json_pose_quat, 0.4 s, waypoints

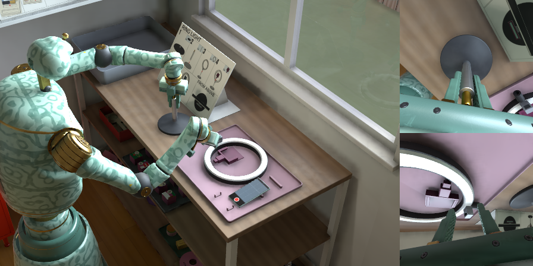R 644 -187 885, 46 34 -82, -59 81 0, 42. L 631 79 911, 0 0 -100, 70 -72 0, 21. Base. Camera -226 -1600 2328, 39 66 -64, 86 -51 0
{"right": {"position": [0.644, -0.187, 0.885], "rotation": [0.286, -0.297, 0.906, 0.095], "gripper": 0.042}, "left": {"position": [0.631, 0.079, 0.911], "rotation": [0.001, -0.927, -0.376, -0.002], "gripper": 0.021}, "base": [0.000, 0.000, 0.000]}

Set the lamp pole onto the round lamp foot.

{"left": {"position": [0.631, 0.079, 0.912], "rotation": [0.007, -0.999, 0.047, -0.001], "gripper": 0.000}}
